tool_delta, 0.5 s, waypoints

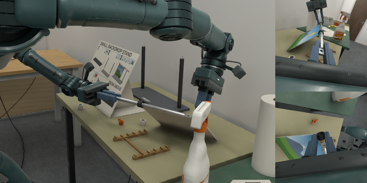R 176 332 816, -26 90 -35, -54 -44 -72, 20. L -68 347 989, 80 -1 -59, -59 1 -80, 12. Base. Camera 465, 1 31 95, 100 -2 0

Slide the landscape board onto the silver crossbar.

R500500500500500500480 L501500508500500500488 B500500500
